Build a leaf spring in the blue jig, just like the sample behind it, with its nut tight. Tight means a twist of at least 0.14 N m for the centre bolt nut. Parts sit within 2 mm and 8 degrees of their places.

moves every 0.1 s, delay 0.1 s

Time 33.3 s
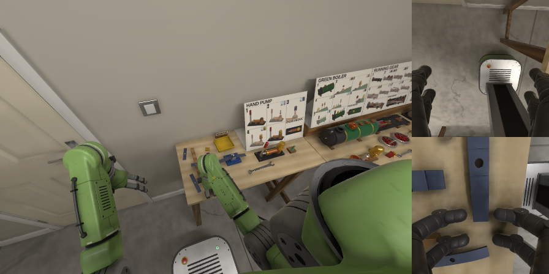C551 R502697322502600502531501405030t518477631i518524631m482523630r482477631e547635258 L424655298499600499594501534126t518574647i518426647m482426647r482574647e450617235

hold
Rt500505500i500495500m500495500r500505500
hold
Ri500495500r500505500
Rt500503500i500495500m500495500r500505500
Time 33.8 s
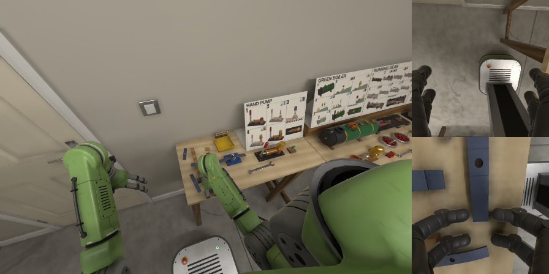C551 R502697322502600502531501405022t518481631i518520631m482519630r482481631e547635258 L424655298499600499594501534126t518574647i518426647m482426647r482574647e451617235

Ri500495500m500495500r500505500
Rt500503500i500495500
Rt500503500
Rt500500499i500498498r500501499
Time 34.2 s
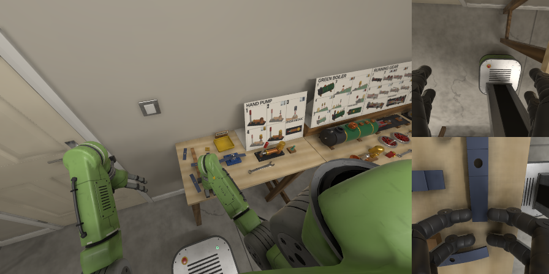C551 R502697322502600502531501405015t518484631i518515631m482514630r482486630e547635258 L424655298499600499594501534126t518574647i518426647m482426647r482574647e450617235

Rt500501498i500495497m500496498r500504498
Rt500502498i500494497
R499500498t500503499i500494498m500495498r500505498
R496500497t500504499
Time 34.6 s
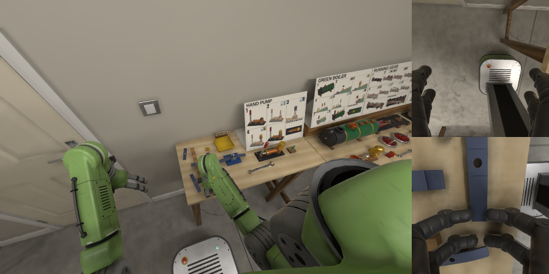C551 R502697322502600502531501405014t518484630i518514630m482510629r482490629e547635258 L424655298499600499594501534126t518574647i518426647m482426647r482574647e450617235

R493499495
R493499494
R495500495
Rt500502499i500495498m500501501r500499501
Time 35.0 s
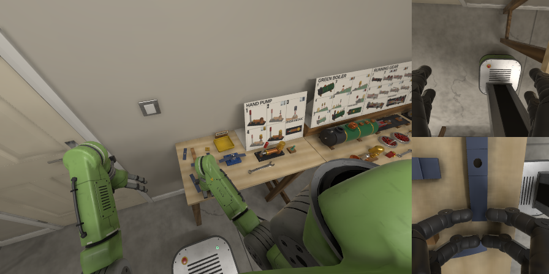C551 R499697320502600502531501405014t518484631i518514631m482508628r482492628e547635258 L424655298499600499594501534126t518574647i518426647m482426647r482574647e451617235

Ri500496498m500502501r500498501
Ri500497499
Rt500501499i500498499m500502501r500498501
R500499499t500501500i500499500m500501501r500500501
Rt500500501i500499500m500499500r500501500
R500498499t500499500i500501500m500500499r500500499
R500497499t500498500i500502500m500501499r500499499
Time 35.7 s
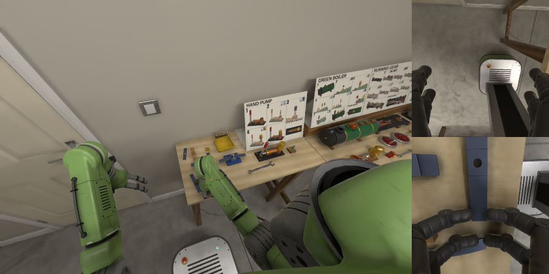C551 R499697320502600502531501405014t518484631i518514631m482510629r482490629e547635258 L424655298499600499594501534126t518574647i518426647m482426647r482574647e451617235

R501493500t500497500i500503500m500502500r500497500
R502486500t500493500i500508500m500510501r500489501
R510483502i500508500m500512502r500488502
R524486506500501500500t500497500
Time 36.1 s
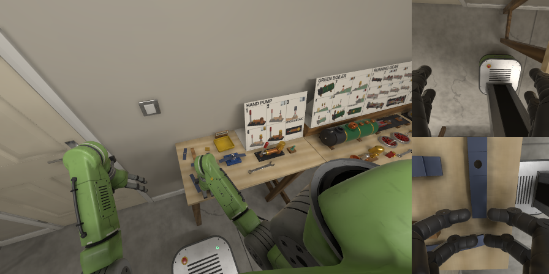C551 R500693320502600502531501405024t518478631i518519631m482515629r482484629e548633257 L424655298499600499594501534126t518574647i518426647m482426647r482574647e451617235

R532492508r500495501
R532497509
R526499509
R520500506
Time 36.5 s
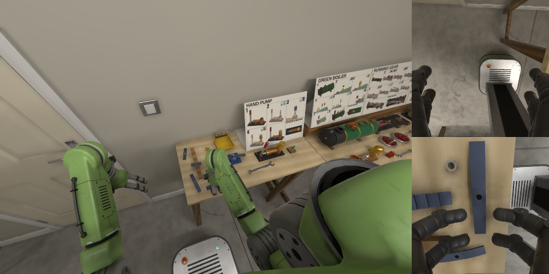C551 R513690324501600502530501405030t518477631i518523631m482522631r482478630e548632256 L424655298499600499594501534126t518574647i518426647m482426647r482574647e450617235

R512500503
R505500500
hold
hold
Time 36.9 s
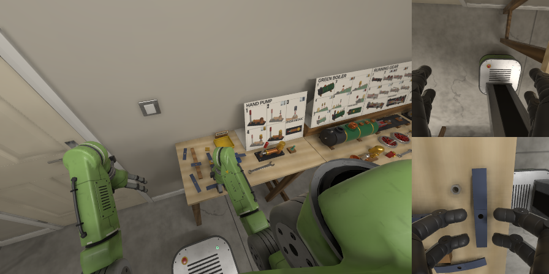C551 R517690326502600502530501405030t518477631i518523631m482523631r482477630e549632255 L424655298499600499594501534126t518574647i518426647m482426647r482574647e450617235

hold
R500507499
R499514499
R499514499
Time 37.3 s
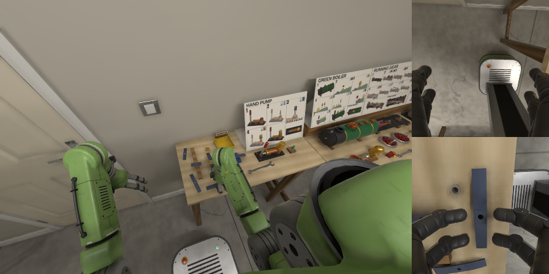C551 R517692326502600502530501405030t518477631i518523631m482523631r482477630e549633255 L424655298499600499594501534126t518574647i518426647m482426647r482574647e450617235

R500512499
R501507499
hold
hold
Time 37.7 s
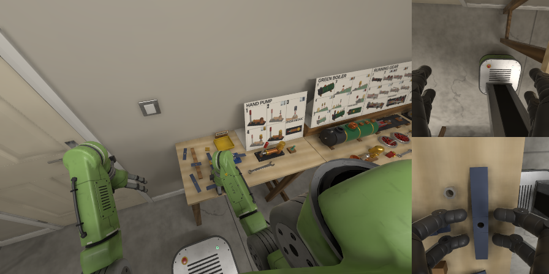C551 R517697326502600502530501405030t518477631i518523631m482523631r482477630e549634255 L424655298499600499594501534126t518574647i518426647m482426647r482574647e450617235

R500499499
Rt500505500i500497500m500497500r500503500
R500500499t500507500i500495500m500495500r500505500
R501501499i500495500m500495500
Ri500495500m500495500r500505500
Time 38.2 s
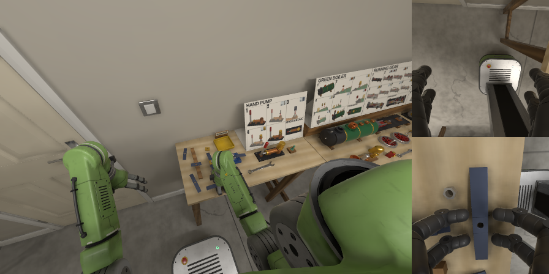C551 R517697325502600502530501405022t518482631i518520631m482519631r482480630e549634255 L424655298499600499594501534126t518574647i518426647m482426647r482574647e450617235

Rt500502500i500495500m500495500r500505500
Ri500495500m500495500r500505500
Rt500498500i500499500m500499500r500501500
Rt500500498i500497498m500497498r500503498
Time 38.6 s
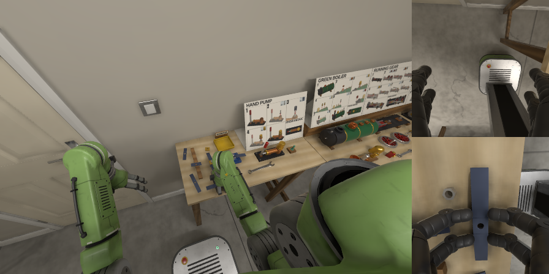C551 R517697326502600502530501405017t518483631i518516631m482516631r482484631e549634255 L424655298499600499594501534126t518574647i518426647m482426647r482574647e450617235

Rt500502498i500495497m500495497r500505497
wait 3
R500500499
R500498499
R500494499
R500485500
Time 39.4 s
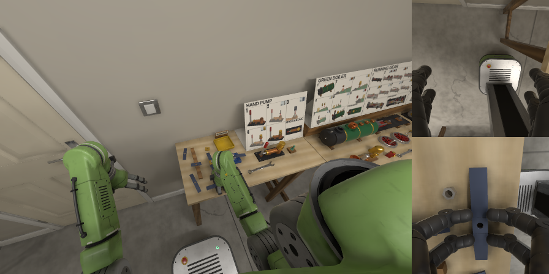C551 R517696325502600502530501405014t518484630i518515630m482515630r482484630e549634255 L424655298499600499594501534126t518574647i518426647m482426647r482574647e450617235

R501476502
R509471514
R518471528
R524481540
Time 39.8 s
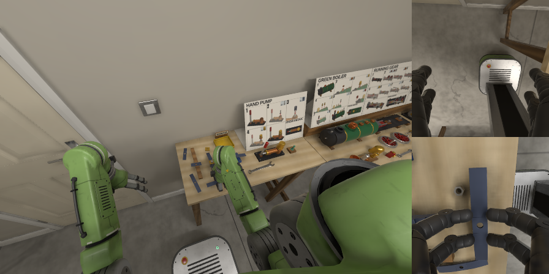C551 R519686330502600502530502405014t518484630i518515630m482515630r482484630e547630260 L424655298499600499594501534126t518574647i518426647m482426647r482574647e450617235

R528492548
R529496551
R528496549501499499500
R524496542
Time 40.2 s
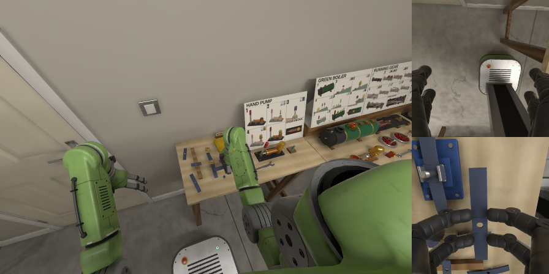C551 R531682351502600501530500405014t518484630i518515630m482515630r482484630e545627279 L424655298499600499594501534126t518574647i518426647m482426647r482574647e451617235

R519496534
R512500523501500500500
R507504513e502496512
R503504505i500497499
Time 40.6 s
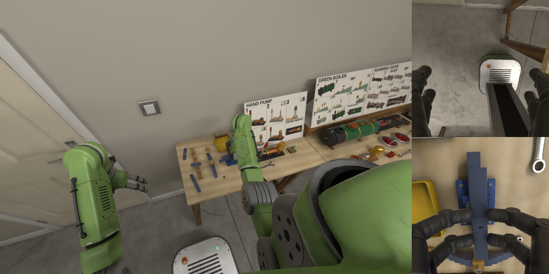C551 R538682364502600501531500405014t518484630i518515630m482515630r482484630e546625289 L424655297499600499594501534126t518574647i518426647m482426647r482574647e450617234

hold
hold
hold
R500500498t500502498
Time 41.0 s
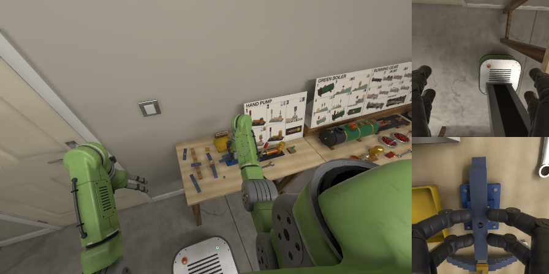C551 R539683365502600502531501405014t518484630i518515630m482515630r482484630e546625290 L424656298499600499594501534126t518574647i518426647m482426647r482574647e451617234

R500502498
R500503498
R500502499
R500502499
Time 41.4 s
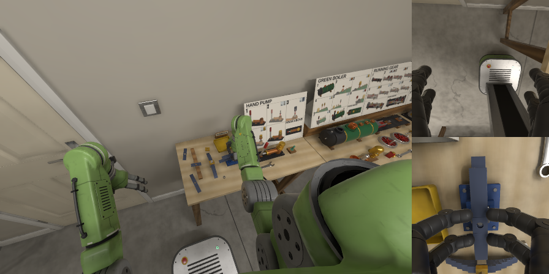C551 R539684365502600502531501405014t518484630i518515630m482515630r482485630e546626289 L424656298499600499594501534126t518574647i518426647m482426647r482574647e450617234

R500502499t500501499
hold
hold
hold
